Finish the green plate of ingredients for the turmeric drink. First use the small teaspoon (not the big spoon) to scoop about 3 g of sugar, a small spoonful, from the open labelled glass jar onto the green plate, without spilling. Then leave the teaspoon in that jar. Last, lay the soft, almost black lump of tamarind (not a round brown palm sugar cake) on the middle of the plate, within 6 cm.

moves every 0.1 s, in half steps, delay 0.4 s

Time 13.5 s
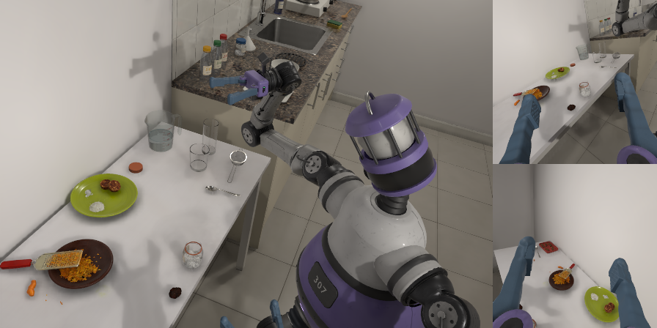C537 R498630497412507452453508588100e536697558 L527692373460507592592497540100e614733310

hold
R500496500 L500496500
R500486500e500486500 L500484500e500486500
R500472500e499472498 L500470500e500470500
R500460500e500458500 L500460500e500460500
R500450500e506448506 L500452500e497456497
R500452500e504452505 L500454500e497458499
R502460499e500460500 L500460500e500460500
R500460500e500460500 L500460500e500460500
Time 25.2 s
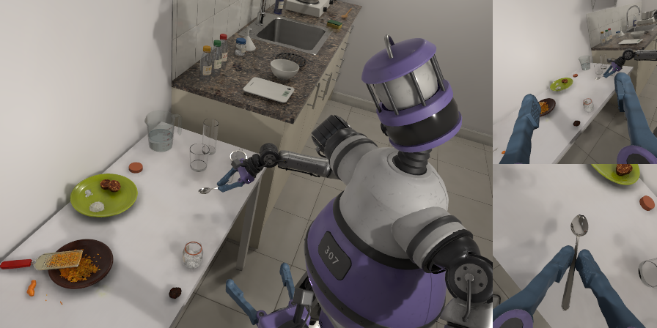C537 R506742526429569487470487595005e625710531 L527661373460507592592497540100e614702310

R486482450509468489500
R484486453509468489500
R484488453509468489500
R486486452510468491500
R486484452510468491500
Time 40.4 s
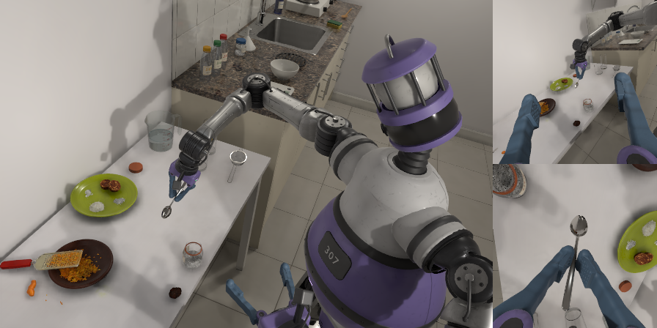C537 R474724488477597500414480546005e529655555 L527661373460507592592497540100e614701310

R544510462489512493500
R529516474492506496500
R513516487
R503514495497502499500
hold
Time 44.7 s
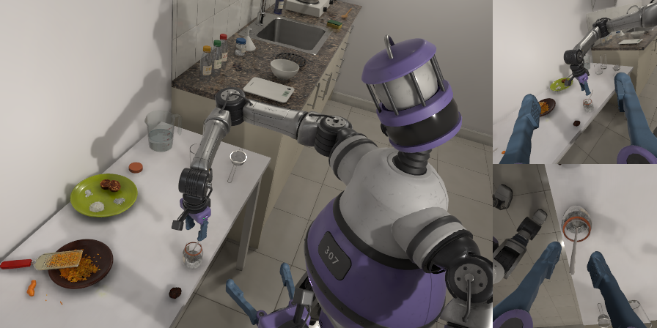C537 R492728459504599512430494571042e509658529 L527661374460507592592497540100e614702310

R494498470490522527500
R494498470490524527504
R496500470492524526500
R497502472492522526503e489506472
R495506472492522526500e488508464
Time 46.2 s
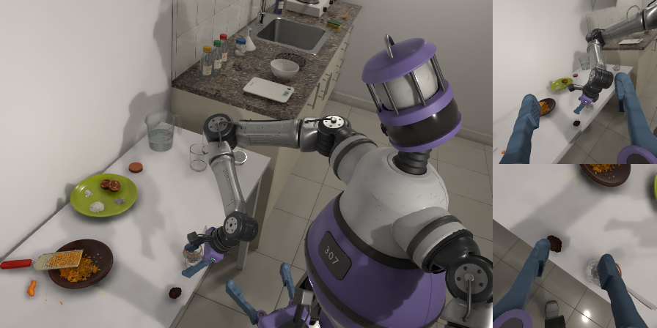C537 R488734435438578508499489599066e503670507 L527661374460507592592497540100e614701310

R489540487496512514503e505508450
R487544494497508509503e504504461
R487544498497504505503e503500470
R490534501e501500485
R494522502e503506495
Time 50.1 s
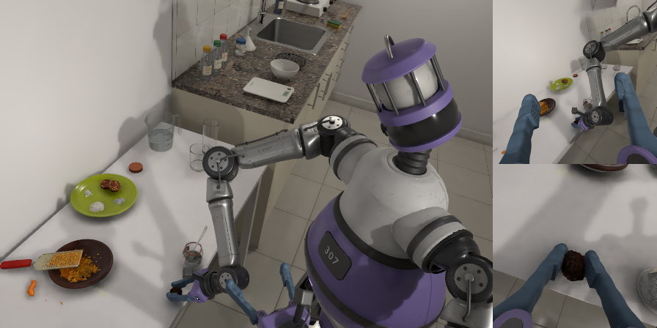C537 R479761429423561518522500597022e505680482 L527661373460507592592497540100e614702310

R498486501
hold
hold
hold
hold
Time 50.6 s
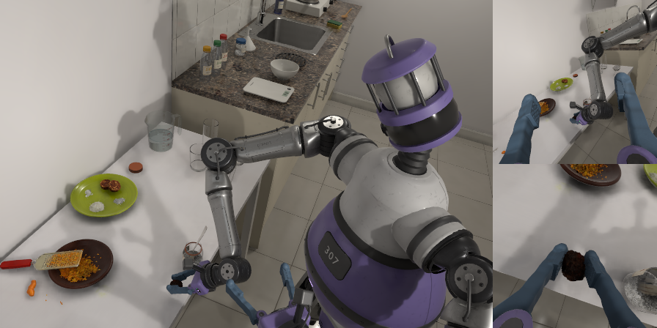C537 R479752429423561518522500597022e503675485 L527661373460507592592497540100e614702310

hold
hold
hold
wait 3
R496486506e495484504
R489468512
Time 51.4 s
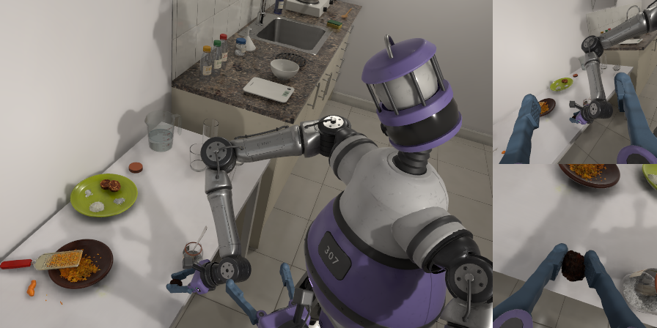C537 R479751429423561518523500597022e503675485 L527661374460507592592497540100e614702310

R480444523
R473426532
R467418540500498500500
R461422547e496440564
R453442555e502450565
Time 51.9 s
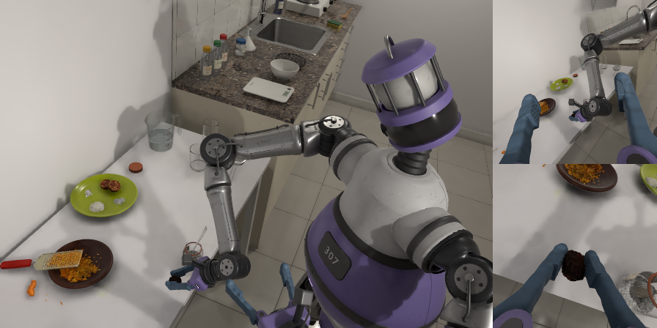C537 R478748430423561518522500597022e502672486 L527661373460507592592497540100e614702310

R446464566e509464571
R438482575500498500500
R433490579
R432494581
R432496581e523486564
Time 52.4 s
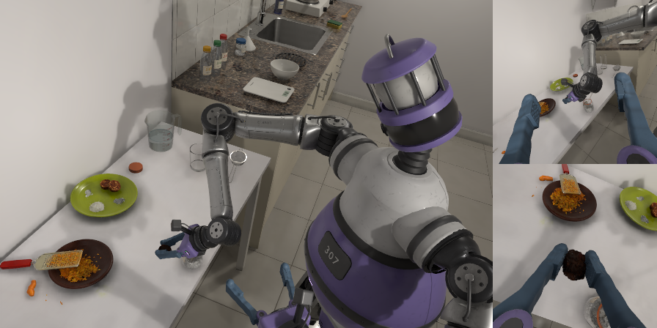C537 R468728442423562517521500598022e501657503 L527661373460507592592497540100e614701310

R432496581501498502500e525486557
R432494581e527488556
R432494581e524496549
R434496581500498500500e523498539
R434498581e522494535
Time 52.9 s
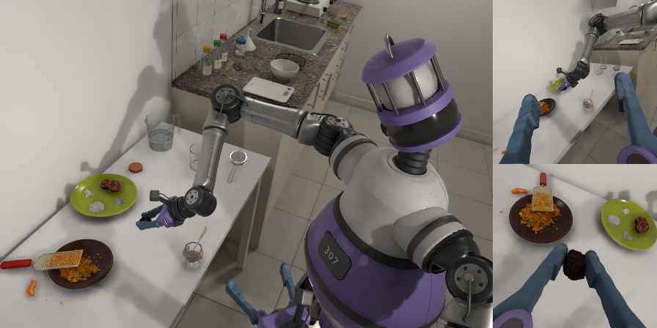C537 R449725464423562516521500598022e506652524 L527661374460507592592497540100e614702310

R432496581e518498528
R432492581e516498522
R436496580500498500500e508500512
R440502572e504502505
R447512564e500514500 Le498500501
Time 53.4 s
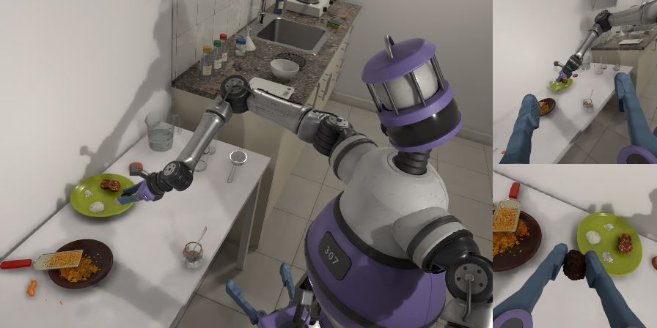C537 R430724487423561515519500598022e513651536 L527661373460507592592497540100e614702310

R464532545e498526494
R478548528
R485558518
R489562512
R491566511
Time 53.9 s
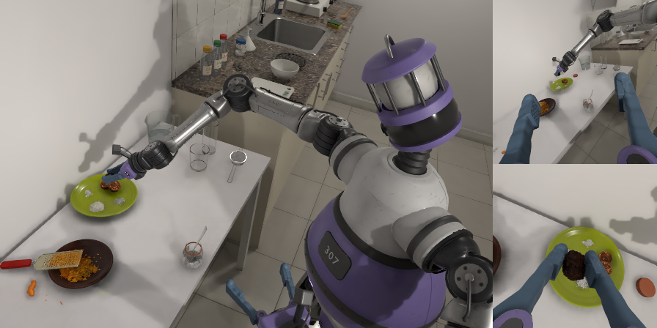C537 R413725508422562514518500598022e515652539 L527661373460507592592497540100e614701310

R491564511
R491564511
R491562511e491538465
R493558511
R494550508
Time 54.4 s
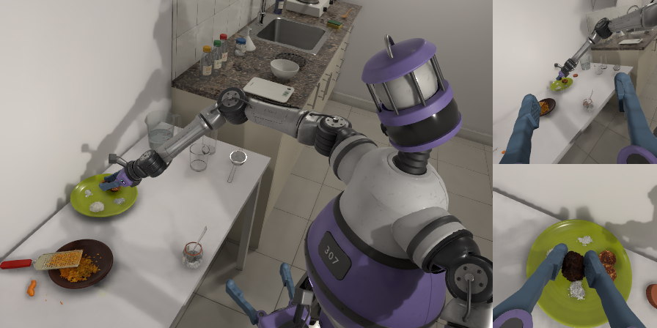C537 R408741514422562514518500598022e512662533 L527661374460507592592497540100e614702310

R497538505
R499524503
R500512500
R500504500500500500518
hold
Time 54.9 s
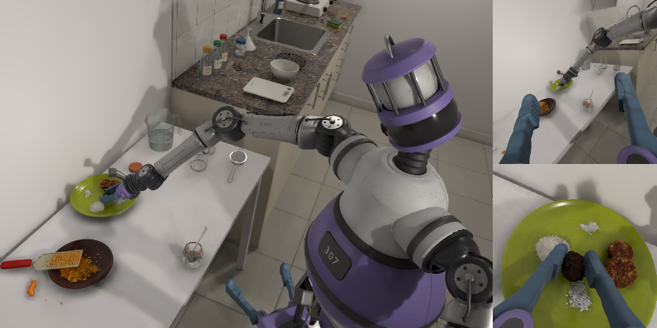C537 R406757517422561514518500598022e510673524 L527661373460507592592497540100e614702310

hold
hold
hold
hold
hold
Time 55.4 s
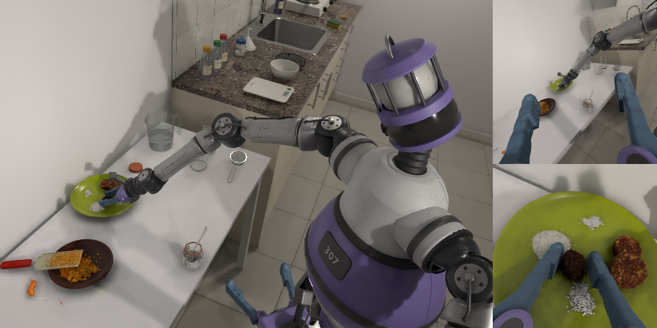C537 R406761517422561514518500598040e510676522 L527661373460507592592497540100e614702310

hold
hold
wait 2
R502490499
R506478498500500500506
R510460499
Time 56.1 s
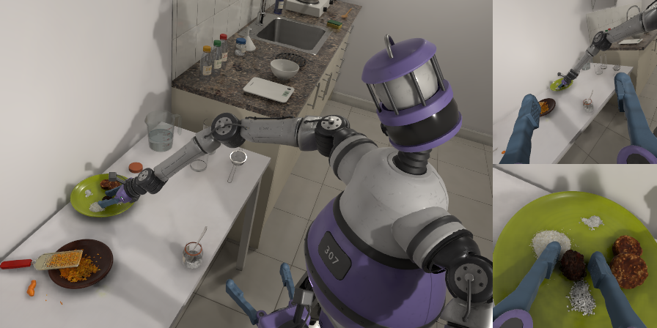C537 R406761517422561514518500598040e510676522 L527661373460507592592497540100e614702310

R518448498500500500520
R530440496e515446552
R544440492500500500514
R558440489
R566440489500498500507
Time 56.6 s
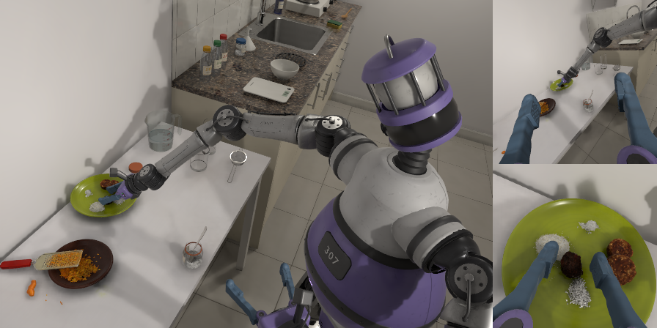C537 R407754517422561514518500598053e510672526 L527661373460507592592497540100e614702310

R566442489
R562448490
R546462491
R528476495
R514490498
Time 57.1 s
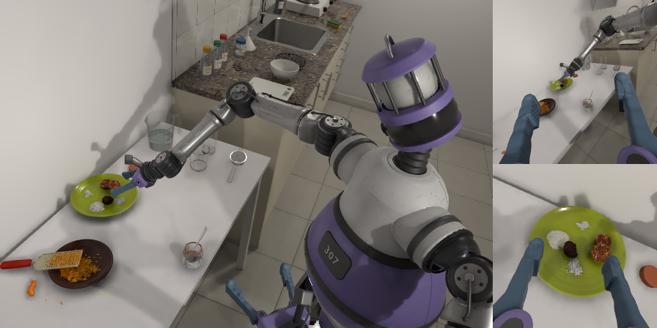C537 R422737515422561514517500599080e518659543 L527661374460507592592497540100e614701311

hold
hold
hold
hold
hold
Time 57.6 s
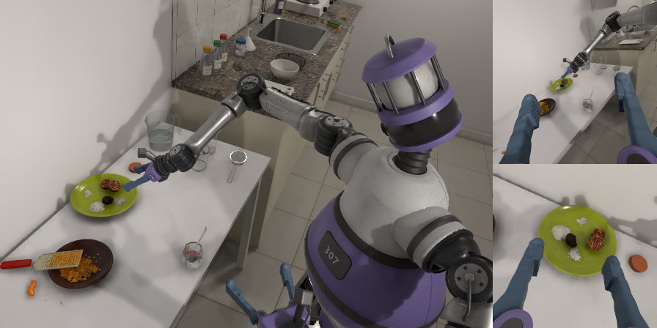C537 R432729513422561514517500599080e526656552 L527661374460507592592497540100e614701311

hold
hold
hold
hold
hold
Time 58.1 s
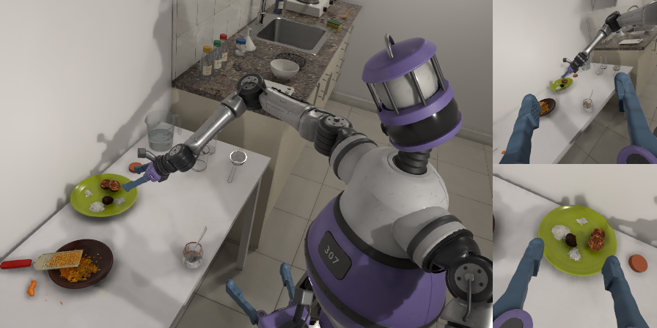C537 R431729513422561514517500599080e526656552 L527661374460507592592497540100e614701311

hold
hold
hold
hold
hold
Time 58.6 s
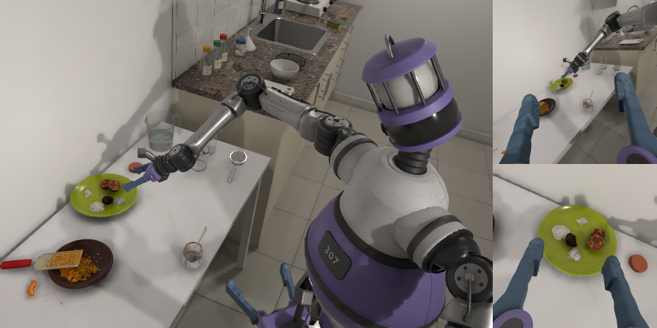C537 R431729513422561514517500599080e526656552 L527661374460507592592497540100e614701311

done
